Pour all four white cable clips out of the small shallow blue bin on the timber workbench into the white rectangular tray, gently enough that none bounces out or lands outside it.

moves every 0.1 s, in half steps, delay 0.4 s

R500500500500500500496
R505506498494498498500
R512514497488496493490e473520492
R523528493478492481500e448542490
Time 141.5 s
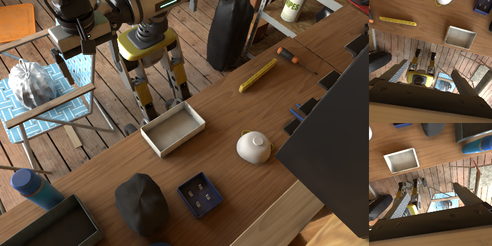C558 R451618360500600500423500436110e406587411 L522608420500600500423500436110e544580484

R537546485466486468486
R552562481462478453500
R562570479462474442500
R562562479467476444484
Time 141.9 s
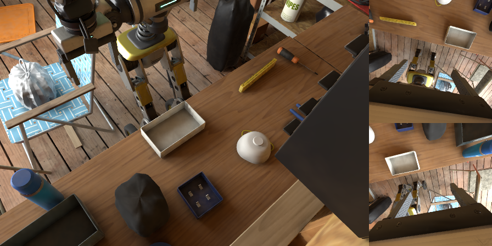C558 R453620359504600494424499435096e403589410 L523608420500600500423500436110e544580484

R552544486480482461500
R539532491488488473500
R533530490490490478500e493582475
R533530488492490479500e495560487
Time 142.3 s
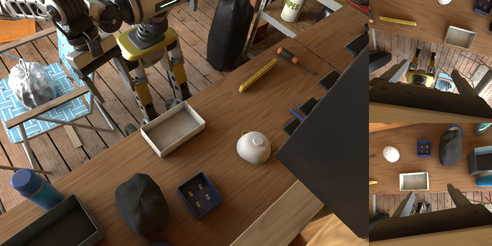C558 R465634355541586471436505423069e386608407 L522608420500600500423500436110e544580484

R543536486491490476484
R565550480490488474500
R583562475491488474487
R592570470495492482500
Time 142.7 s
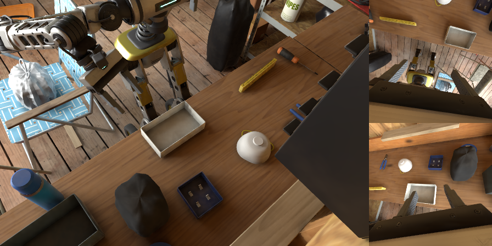C558 R474642352563571468446509416066e381633400 L522608420500600500423500436110e544580484

R593568466498500495491e584614427
R592566464502508505500e604606432
R588564462503516514500e620584441
R586570459507526523500e626562450
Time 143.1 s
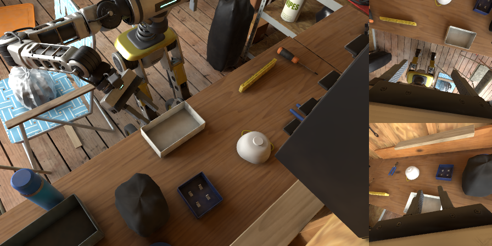C558 R488652348575558470455512412037e383640396 L522608420500600500423500436110e544580484

R577570457510534526500
R569570458510538528500
R554564462508538527497
R539554467507534523500
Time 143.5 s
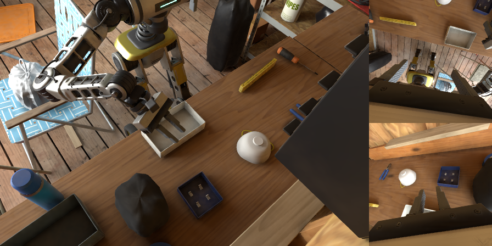C558 R508666341570562465449511415028e404662382 L522608420500600500423500436110e544580484

R525544474506528516500
R514532482502520510500
R507518490502512505500
R502508496501504503500
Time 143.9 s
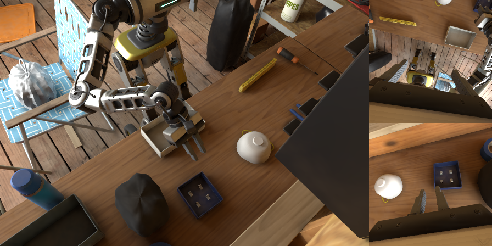C558 R523680333547576455428504431025e431667375 L522608420500600500423500436110e544580484

hold
hold
hold
R504510491
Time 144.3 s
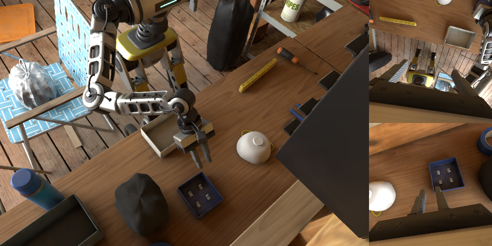C558 R526685329536580452420500440025e441668375 L522608420500600500423500436110e544580484

R507522483
R511536474500502500500
R514544467
R516546468
R518542473
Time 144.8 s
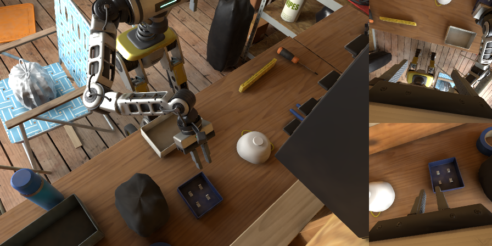C558 R526687328536580452420500440025e442668375 L522608420500600500423500436110e544580484

R516536479
R514530482
R507520488
R505510493
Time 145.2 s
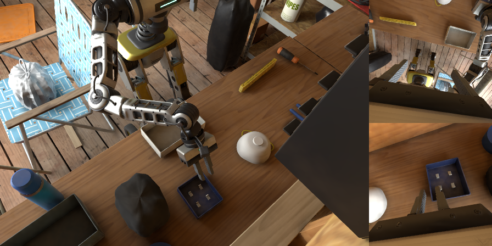C558 R529695322535580451419500441025e445670376 L522608420500600500423500436110e544580484

R502504496
hold
hold
R500500500500500500475
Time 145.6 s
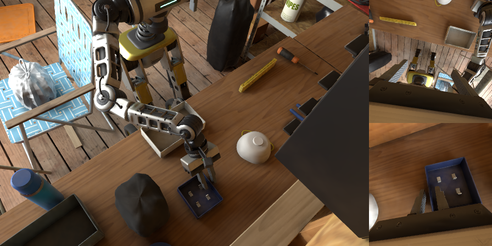C558 R532701319535580451419500441025e449672377 L522608420500600500423500436110e544580484

hold
hold
hold
hold
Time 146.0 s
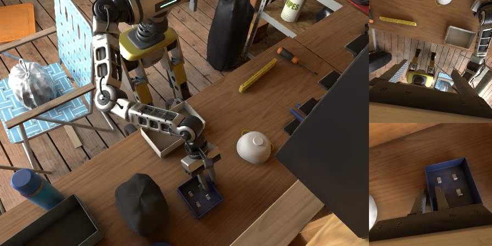C558 R532702318535580451419500441025e450672377 L522608420500600500423500436110e544580484

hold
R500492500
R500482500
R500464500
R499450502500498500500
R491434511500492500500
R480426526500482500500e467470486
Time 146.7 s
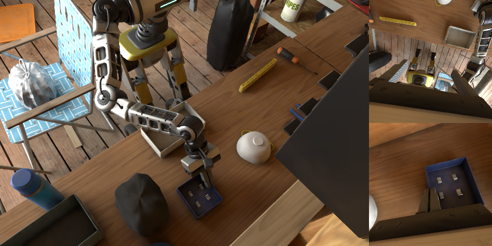C558 R532701318535580451419500441003e450672377 L522608420500600500423500436110e544580484

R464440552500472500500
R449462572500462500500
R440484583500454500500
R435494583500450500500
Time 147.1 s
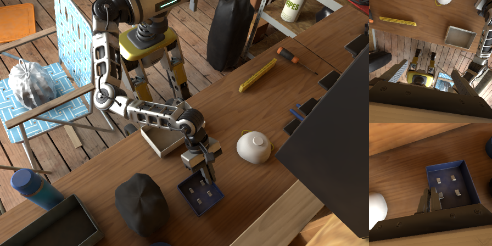C558 R531691319537580452421500439007e449668376 L523608420500600500423500436110e544580484

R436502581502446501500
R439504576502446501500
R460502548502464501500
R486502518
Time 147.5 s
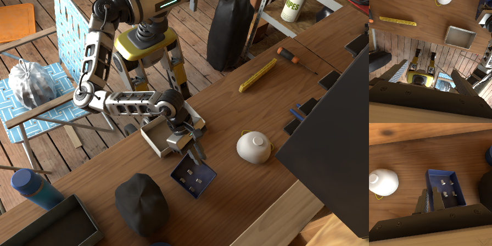C558 R521682333548579463439500420014e432666375 L522608420500600500423500436110e544580484

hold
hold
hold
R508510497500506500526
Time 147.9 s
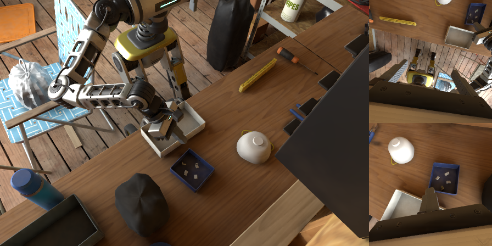C558 R509681347558580481470499405000e415665379 L522608420500600500423500436110e544580484

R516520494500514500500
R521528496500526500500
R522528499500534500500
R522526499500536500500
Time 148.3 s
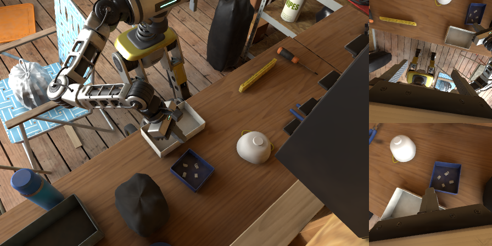C558 R509682348558580482471500404000e414665379 L522608420500600500423500436110e544580484

R523528497500534500500
R527536492500528500500
R531544485500522500500
R528546482500512500500
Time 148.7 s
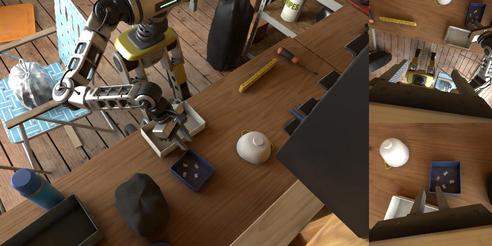C558 R513687347553580473455500411026e418668378 L522608420500600500423500436110e544580484

R522542484
R515528487
R508514491
R503506497
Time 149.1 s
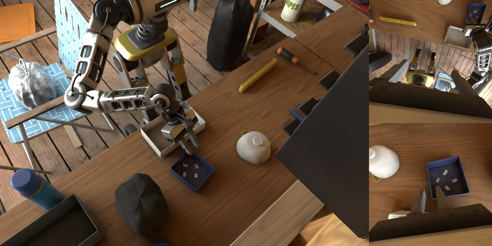C558 R520696345546580462436500423026e428674378 L522608420500600500423500436110e544580484

hold
R500500500
R500498500500500500474
hold
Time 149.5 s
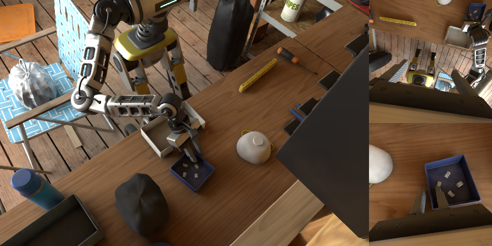C558 R523701342546580461435500424026e430676379 L522608420500600500423500436110e544580484

hold
R500500500
hold
hold
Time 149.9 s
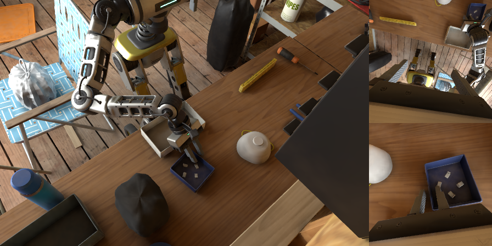C558 R523701342546580461435500424006e430676379 L522608420500600500423500436110e544580484

R500492500
R500482500
R500464500
R497448503498496499500
R488432512498486499500
R475426526500476500500
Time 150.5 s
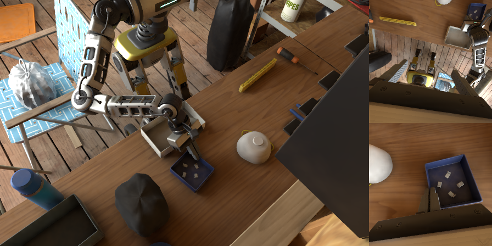C558 R523701342546580461435500424003e430676379 L522608420500600500423500436110e544580484

R453440547500464500500
R435464563500452500500
R428484569500446500500
R430496566502444501500
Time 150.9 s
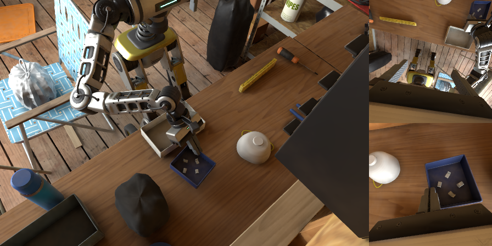C558 R521688344549580464441500419003e427670377 L522608420500600500423500436110e544580484

R432502562502444501500
R431502559500444500500
R431500557500446500500
R430500557502446501500
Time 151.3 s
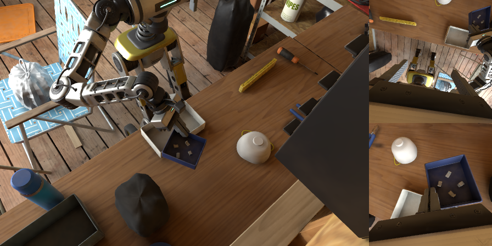C558 R510681355557579480467500405003e413666379 L522608420500600500423500436110e544580484

R427502562502446501500
R426502566500450500500
R434506561500464500500
R450512550500478500500e467416545
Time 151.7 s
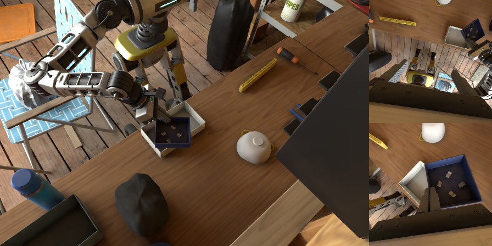C558 R495681368560580504508500400003e396658387 L522608420500600500423500436110e544580484

R469518530500488500500e484456528
R486516511e495482511
R496512505
hold
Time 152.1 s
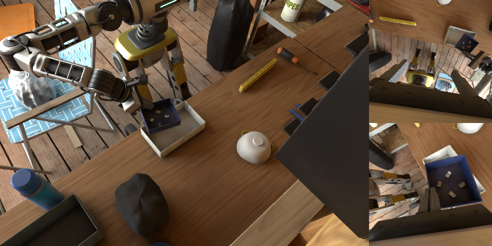C558 R480682382555580524541500409003e383639397 L522608420500600500423500436110e544580484

hold
hold
R503496503503504503500
R507490509508512506500
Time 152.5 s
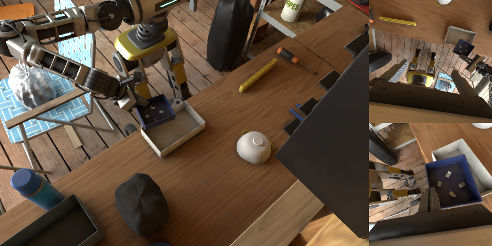C558 R476685386554580528546500411003e381633400 L522608420500600500423500436110e544580484

R514482519513524510500
R521476527519536517500
R532470531524544521500
R542468529528550521500
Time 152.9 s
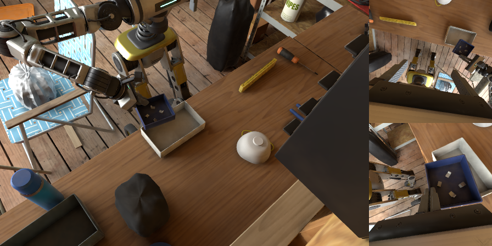C558 R476684386553580527544502410003e381633400 L522608420500600500423500436110e544580484

R547466523528554521500
R549468517528554521500
R553470514528554521500
R556472507527556518500
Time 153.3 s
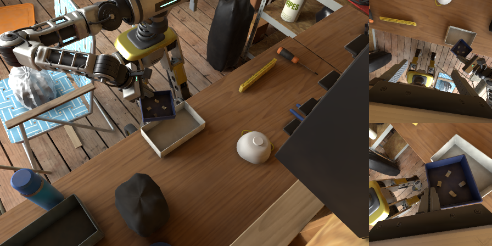C558 R483678393549583525511523403003e386646393 L522608420500600500423500436110e544580484

R557474499528556516500
R556476492529556515500
R550476485533556510500
R543476477536554503500
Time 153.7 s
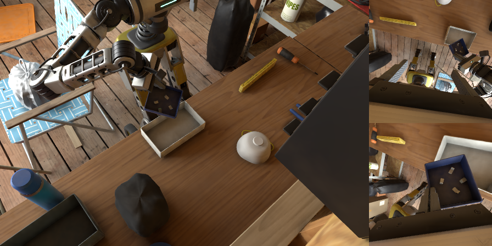C558 R494671396546586523468540414003e407662381 L522608420500600500423500436110e544580484

R531478468538550493500
R521478461542544483500
R510484456546538481500
R500492454545534478500
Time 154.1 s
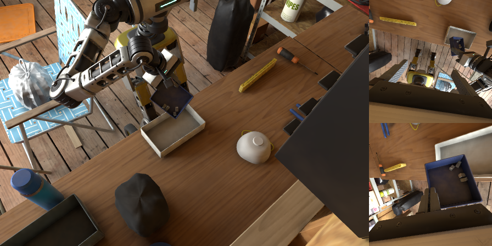C558 R504667393548585523438551441003e418662376 L523608420500600500423500436110e544580484

R493500456543528477500
R489504456543524477500
R488510458540520478500
R486514461537516481500
